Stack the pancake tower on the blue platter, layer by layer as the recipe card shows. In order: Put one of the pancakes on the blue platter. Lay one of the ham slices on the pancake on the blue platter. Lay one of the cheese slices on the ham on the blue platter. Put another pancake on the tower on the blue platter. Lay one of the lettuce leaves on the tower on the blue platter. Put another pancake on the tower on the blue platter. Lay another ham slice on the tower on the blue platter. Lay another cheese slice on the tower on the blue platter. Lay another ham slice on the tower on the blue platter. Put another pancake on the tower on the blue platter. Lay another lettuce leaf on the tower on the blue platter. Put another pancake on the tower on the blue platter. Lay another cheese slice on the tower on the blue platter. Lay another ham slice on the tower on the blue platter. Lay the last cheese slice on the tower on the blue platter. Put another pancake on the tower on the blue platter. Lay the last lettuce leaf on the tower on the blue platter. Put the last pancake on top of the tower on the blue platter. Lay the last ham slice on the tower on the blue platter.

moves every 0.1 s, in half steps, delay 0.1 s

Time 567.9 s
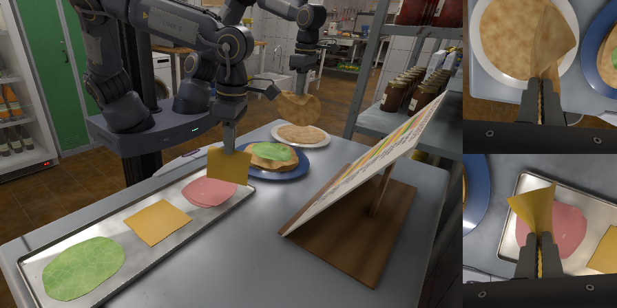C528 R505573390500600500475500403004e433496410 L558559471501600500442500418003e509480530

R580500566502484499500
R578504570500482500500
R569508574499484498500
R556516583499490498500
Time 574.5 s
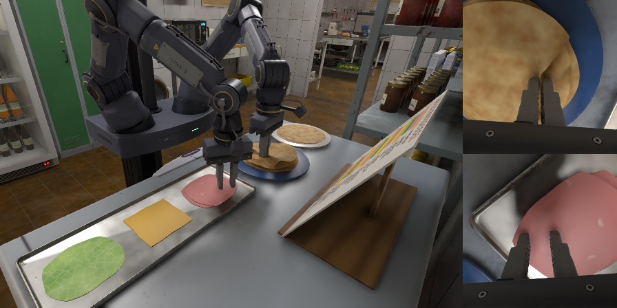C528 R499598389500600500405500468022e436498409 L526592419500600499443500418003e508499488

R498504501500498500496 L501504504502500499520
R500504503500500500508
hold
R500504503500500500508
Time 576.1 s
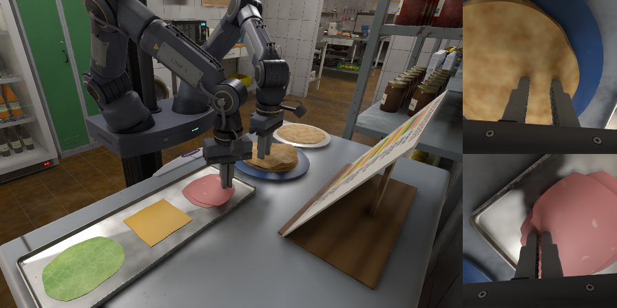C528 R499598388500600500405500468003e436498410 L526592419501600500443500418023e508499488

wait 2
R498480504500500500508 L501486504
R498454504 L503470508500502500500
R500430503500496500500 L513458525498508501500
R500416503500492500500 L525458546500514500500
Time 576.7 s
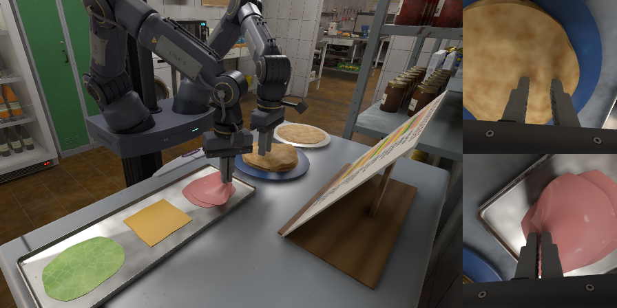C528 R499592389500600500405500468003e434496411 L526588420500600500441500419023e508498489

R501402504500486500500 L538474568500518500500
R504394509500480500500 L548492582500520500500
R518400529500478500500 L553500590500520500500
R535420549501478502500 L553502590500520500500
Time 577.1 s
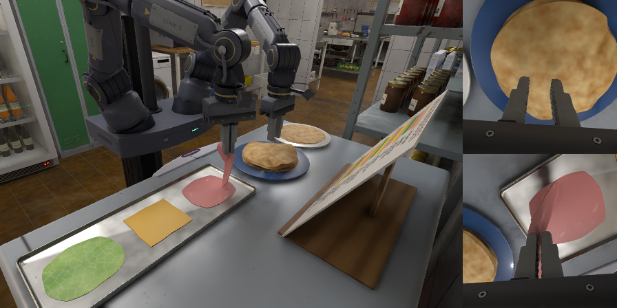C528 R501568391501600500411501455003e429489416 L537584437500600500430500429023e513491504

R549460570500478503500 L552504588500520500500
R561496584500478500500 L552504588500522500500
R565518586500478500500e554522514 L552504588502522499500
R566530580500478500500 L550508585502520499500
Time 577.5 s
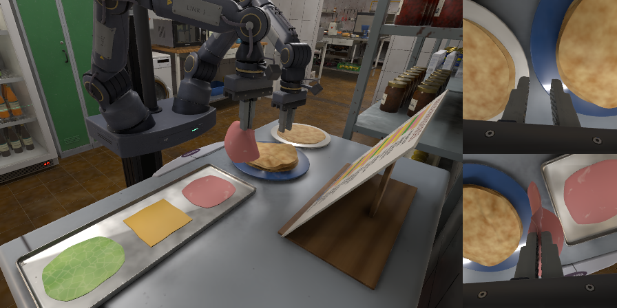C528 R514565408500600500420500441003e438490420 L549585456500600499419500441023e517488518

R566540576499478498500 L542518571500520500500
R567548575500478497500 L534526559500520500500
R566550573502486499500 L524524542500520500500
R563550568500494500500 L514520527502520499500
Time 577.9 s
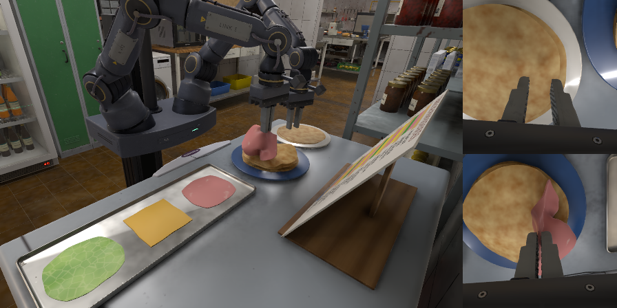C528 R527574422500600500428500430003e449496424 L557589468500600499412500453023e520488524

R556548559 L506512515502512499500
R545546547
R524546527 L497498500500500500500
R506546508 L497498500
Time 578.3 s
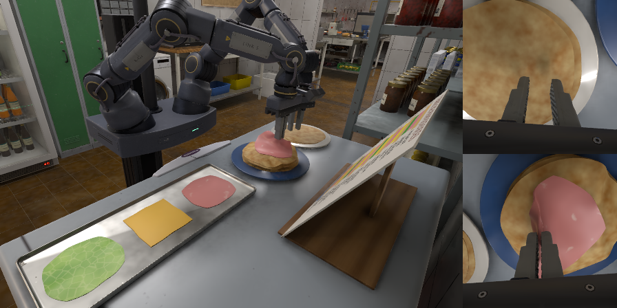C528 R539586434499600500429499429003e464506431 L558591471500600500409500459023e521489525

R495534496
R492522496
R493510497
hold
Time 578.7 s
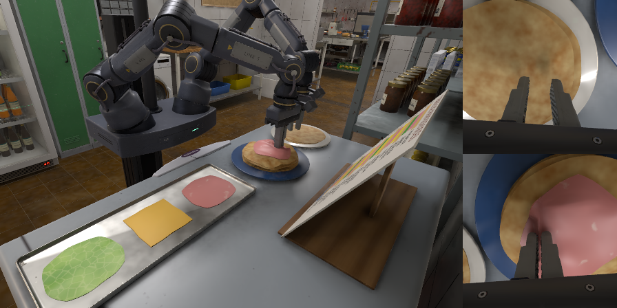C528 R539591434500600500429500429003e464508430 L558591471500600500409500459023e521489526

hold
hold
hold
hold
R496504498500500500517
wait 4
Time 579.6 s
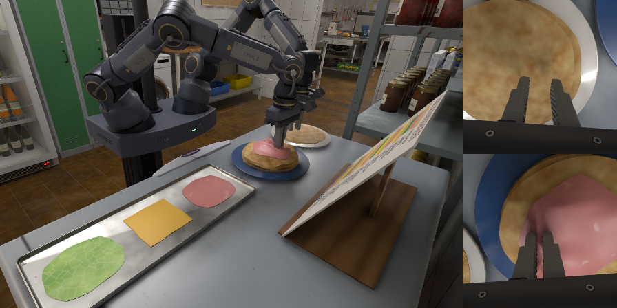C528 R539591434500600500429500429019e464508430 L558591471500600500409500459023e521489525

hold
R494498499
R494482499
R487466492
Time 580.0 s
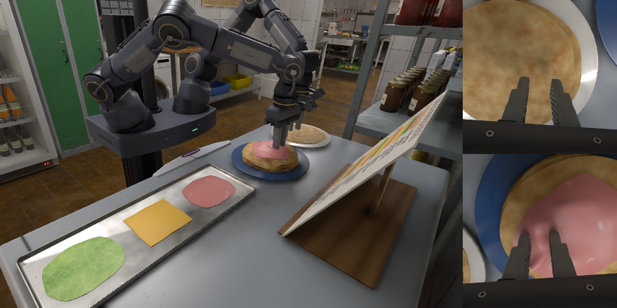C528 R539590433500600500429500429020e464507430 L558591471500600500409500459023e521490525

R473456475
R455464456500498500507
R436480437e446472455
R427496427
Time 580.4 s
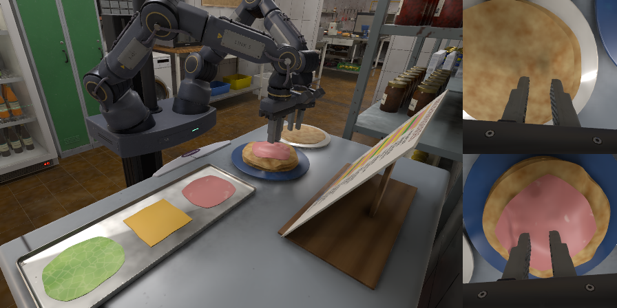C528 R530583424500600500430500429020e455500425 L558591471500600500409500459023e521490525

R424504424500498500500
R423504422
R420504422
R422504423500498500500
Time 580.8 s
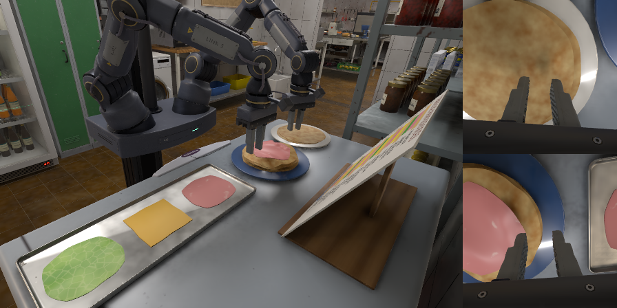C528 R516584410500600500431500428027e444496418 L558591471500600500409500459023e521490526

R423504422
R424504424
R423506422500498500500
R422504423
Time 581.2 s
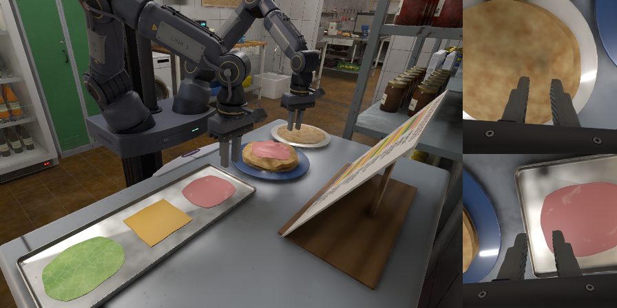C528 R497585391501600500432500427027e428493410 L558591471500600500409500459023e521490526

R423504425e450502474
R425504425500498500500
R424506424
R427510427
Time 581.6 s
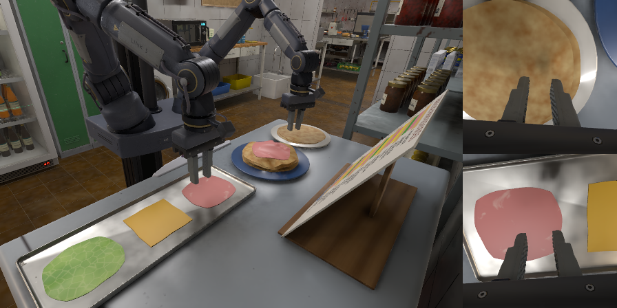C528 R480587374501600500433501426027e417493406 L558591471500600500409500459023e521490526

R437518439498498501500
R451526451
R466528465
R477522477500498500500
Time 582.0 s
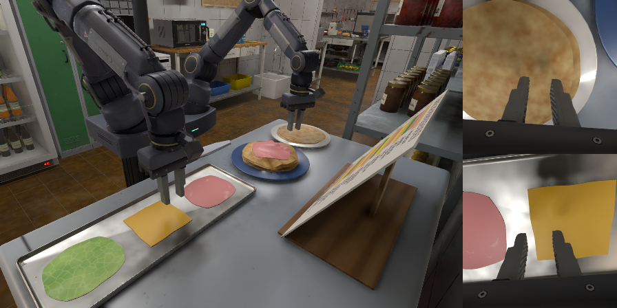C528 R469592363500600500434500425027e413495402 L558591471500600500409500459023e521490526

R489510491
R496500501500500500500
R500498503
hold
R498504501 L498504501
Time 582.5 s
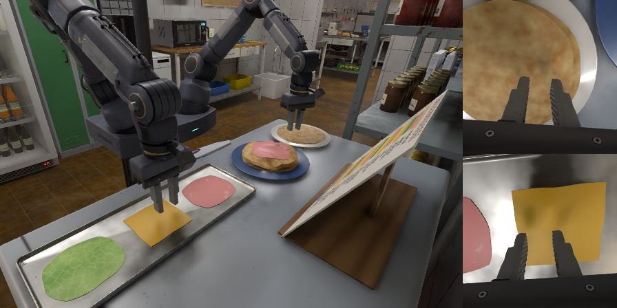C528 R468593361500600500434500425027e412496402 L558591471500600500409500459023e521490526

R498518501 L498518501
R498530501 L500528503
R498528501 L500526503
R498516501 L497516502
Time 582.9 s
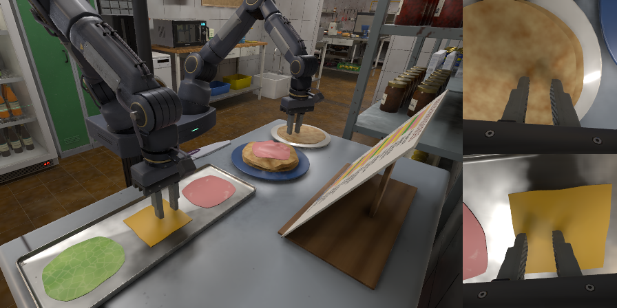C528 R468599361500600500434500425027e414498400 L558596471500600500409500459023e523491524

R498506501 L497506502
hold
hold
R498506501500500500497 L498504501500500500497
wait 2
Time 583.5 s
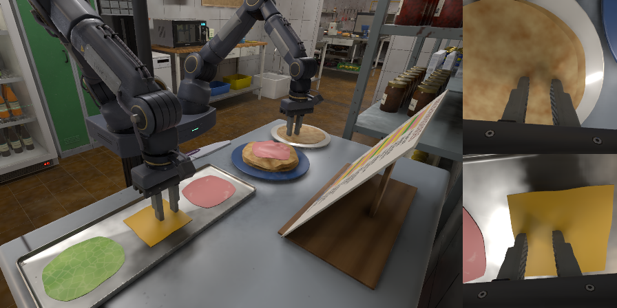C528 R468599361500600500434500425027e414498400 L558596471500600499409500459023e523491524

R498506501500500500497 L498504501501500502496
hold
R500506503500500500497 L497504502500500500497
hold
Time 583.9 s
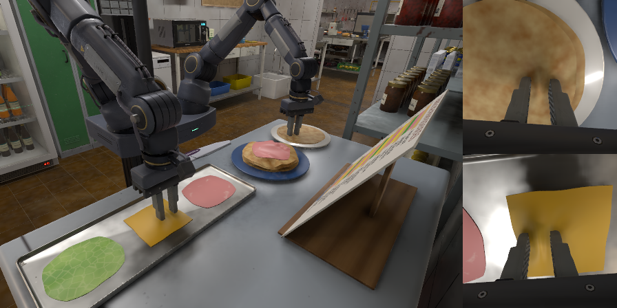C528 R468599361500600500434500425020e414498400 L558596471500600500409500459017e523492524

R498506504501500502497 L497504502500500500497
hold
R497506502500500500497 L500504503500500500497
hold
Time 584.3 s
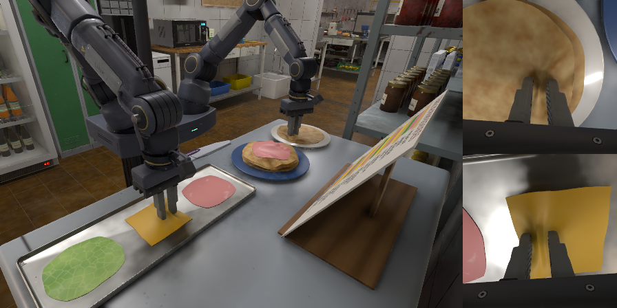C528 R468599361500600500434500425017e414498400 L558596471500600500409500459014e523491524

R497506502500498500497 L498504501500500500497
hold
R500506503501500502497 L497504502501500502497
hold
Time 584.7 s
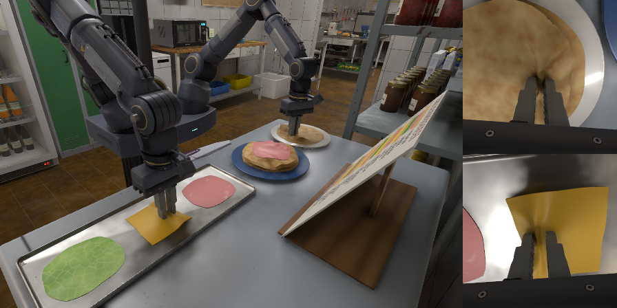C528 R468599361500600500434500425010e414498400 L558596471500600499409500459003e523492524

R497506502500500500497
hold
R497506502500500500497
hold
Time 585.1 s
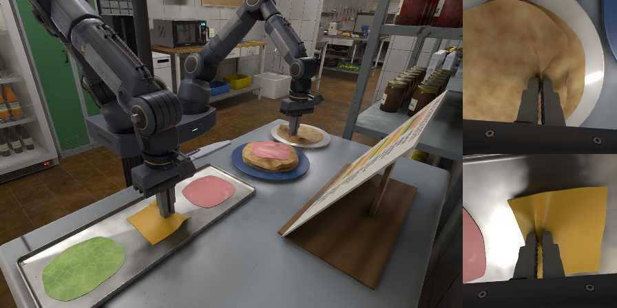C528 R468599361500600500434500425005e414498400 L558596471500600500409500459003e523492524

hold
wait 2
R497484502501500502508 L498484501
R497458502 L498464501
R498432501 L498442501499498498500
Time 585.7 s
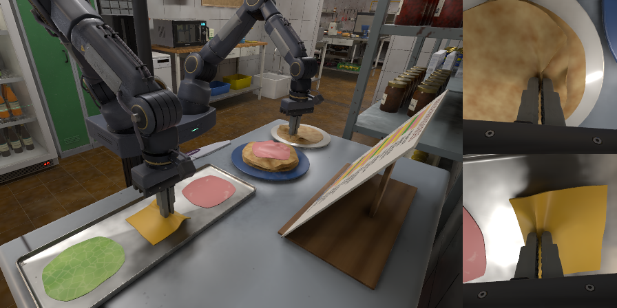C528 R468598361500600500434500425003e414498400 L558595471500600500409500459003e523491524

R501418504499498498500 L498430504499494498500
R510408510500492500500 L500418503500484500500
R524406520500484500500 L498410501500474500500
R549426539500478500500e511490512 L498414501500468500500
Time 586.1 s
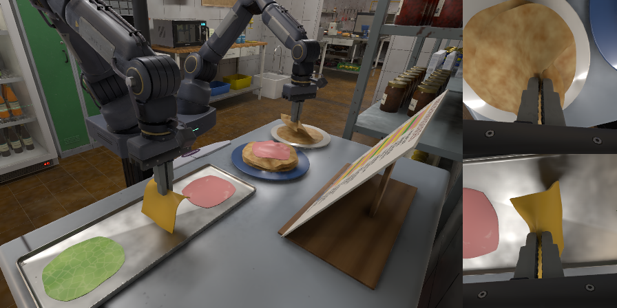C528 R468581362500600500436500423004e411492406 L558581471500600500411500454003e517486528

R568456555500476500500 L498424501501468502500
R580480566500476500500 L500436500501468502500
R584496568500476500500 L500448503500468500500
R585502569502476499500 L500460503500468500500
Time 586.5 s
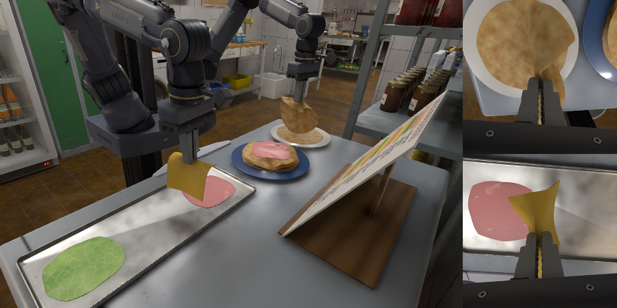C528 R484570374500600500452500412004e418491408 L558563471500600500427500432003e511481531

R584502568502478499500 L498472501500470500500
R583502566500478500500 L498484501500482500500
R584502568499476498500
R583502569499476498500
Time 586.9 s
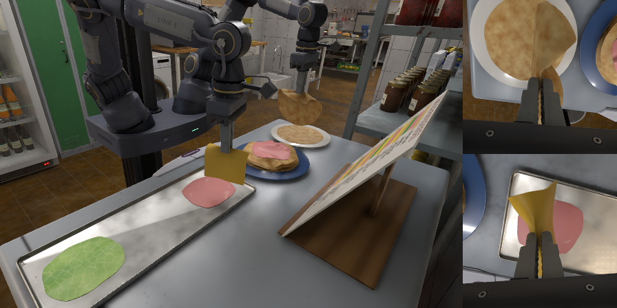C528 R504571388500600500468500405004e432495410 L558558471500600500440500420003e510481531

R584502571500476500500
R581504570500476500500
R573508573500478500500
R561516584499486498500e556526527
